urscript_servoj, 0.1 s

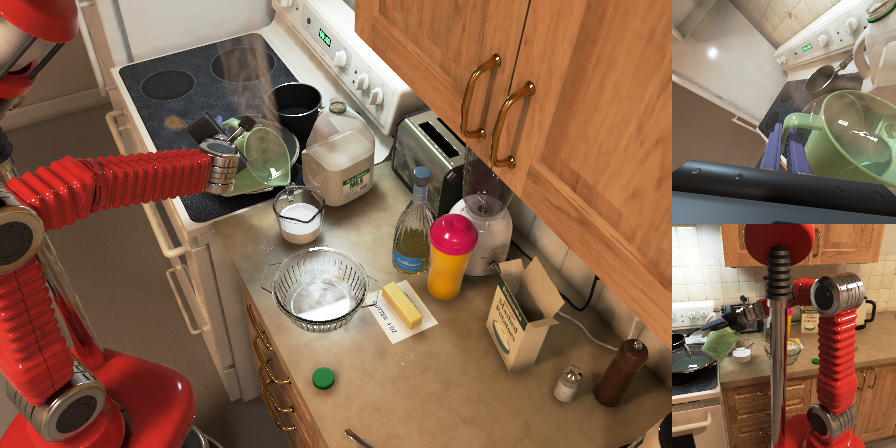R joints -67 0 118 -94 -45 -50, 70 608 249, -42 83 -37, 61 -5 -79, 9. Camera 662 -379 1137, -21 65 -73, 95 31 0
servoj([-1.1666, 0.0008, 2.0568, -1.6368, -0.7893, -0.8699])
rq_move(237)

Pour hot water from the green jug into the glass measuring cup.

servoj([-1.1302, 0.0211, 2.0480, -1.6059, -0.8483, -0.8676])
rq_move(255)
